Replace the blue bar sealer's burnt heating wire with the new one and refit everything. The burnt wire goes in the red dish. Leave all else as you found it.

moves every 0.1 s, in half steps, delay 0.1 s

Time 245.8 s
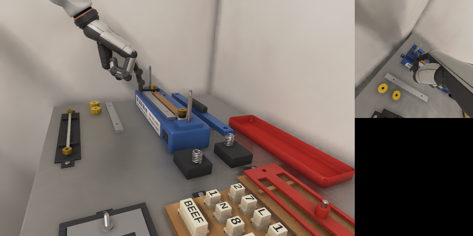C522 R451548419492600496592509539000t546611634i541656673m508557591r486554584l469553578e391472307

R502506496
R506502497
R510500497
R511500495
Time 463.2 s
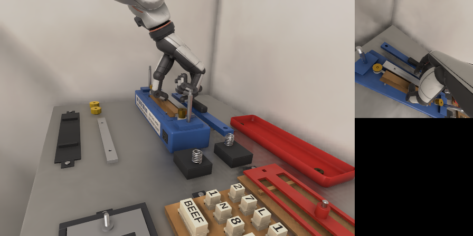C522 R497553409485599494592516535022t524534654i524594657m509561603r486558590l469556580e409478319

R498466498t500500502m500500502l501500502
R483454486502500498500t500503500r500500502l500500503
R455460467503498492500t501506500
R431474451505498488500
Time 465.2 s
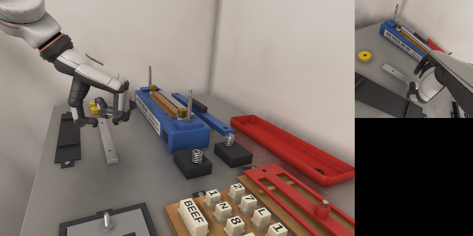C522 R455560376500600500592500539016t524540654i524594657m509561605r486557594l470555585e373474273

hold
hold
hold
R500500500
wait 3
R502514500
R502528500
R502534500
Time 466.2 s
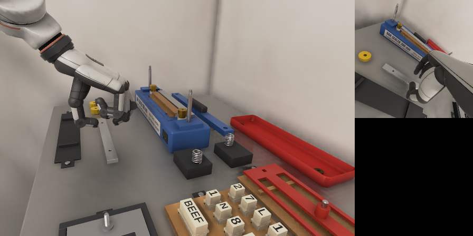C522 R456561376500600500592500539016t524540654i524594657m509561605r486557594l470555585e373474274

R500530498
R500526498
R500520498
hold
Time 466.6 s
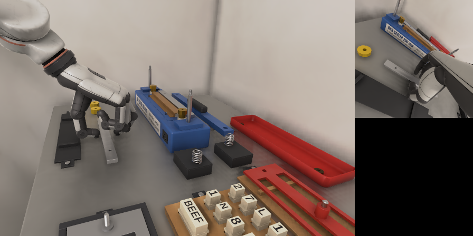C522 R456568376500600500592500539016t524540654i524594656m509561605r486557594l470555585e374473275

hold
Rt500501499i500498500m500501499r500500499l500500499
Rt501506498i501494499m500500496r500500496l500500497
Rt501510497i502490497m500499495l501500496
Rt501510497i501491497m500500495r500500496l501501496
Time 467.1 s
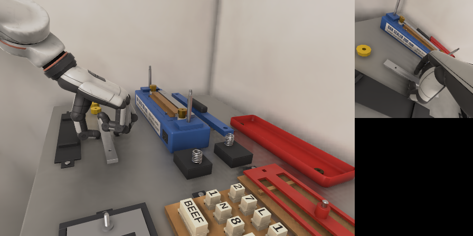C522 R456568376500600500592500539013t524542653i525591655m509562604r486557593l470555584e374473276

Rt501508498i501493498m500500495r500500496l501501496
Ri501493499m500500496r500500496l501501496
Rt501507498m500500496r500501496l501501497
Rt501508498i501491498m500500496r500501496l500501497
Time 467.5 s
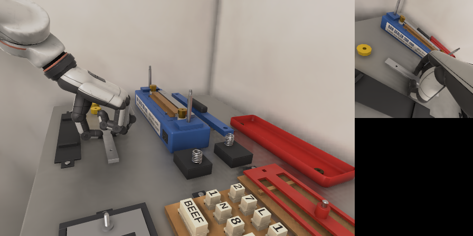C522 R456568376500600500592500539005t525547653i526586654m509561597r486557587l470556578e374473276

Rt500510497i501491497m500500496r499501496l500501497
Rt501510497i502490497m500500496r499501496l500501497
hold
Rm500502498r500502497l500501498
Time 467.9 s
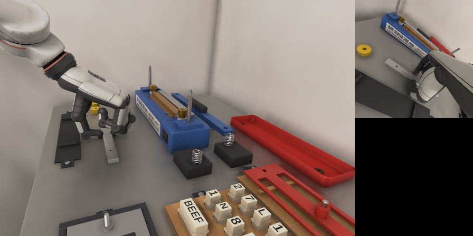C522 R456568376500600500592500539005t525547653i526585655m509561592r486558582l470558574e374473276

hold
hold
Rm500501499r499502499l500501499
hold
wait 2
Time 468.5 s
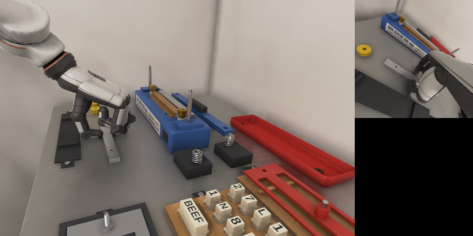C522 R456568376500600500592500539006t525547654i526585655m509564589r485561579l469560572e374473276

hold
R500492498
R500476498
R500454500t501512495i501489495
R502436502
R509420509502500498500
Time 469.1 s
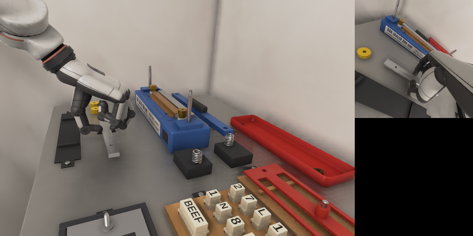C522 R456563376500600500592500539006t525547654i526585656m509564589r485561579l469560572e373474274

R520414520502500496500
R540434544503500492500
R558466564505500488500
R565486573505500486500
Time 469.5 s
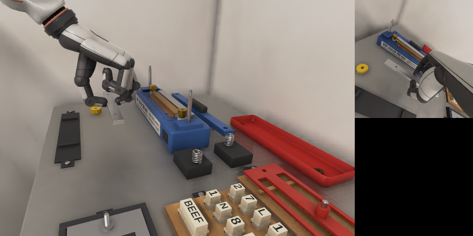C522 R461547381503600502592496539006t525547654i525585656m509564589r485561579l469560572e374473276

R569492573506500484500
R570500565505500486500
R569506555
R556506540505500494500
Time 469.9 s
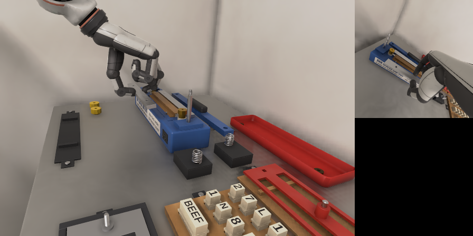C522 R476545397512599504591487539006t525547654i525585656m509564589r485561579l469560572e384471291

R540506524504500496500
R519504510
R506500503
R500498498
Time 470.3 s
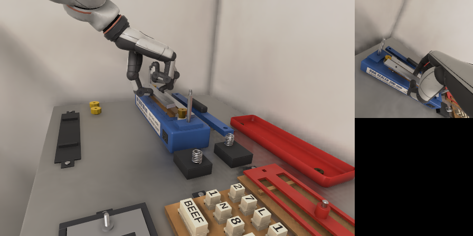C522 R485547404513599506591485538006t525547654i525585656m509564589r485561579l469560572e389471299

hold
hold
hold
hold
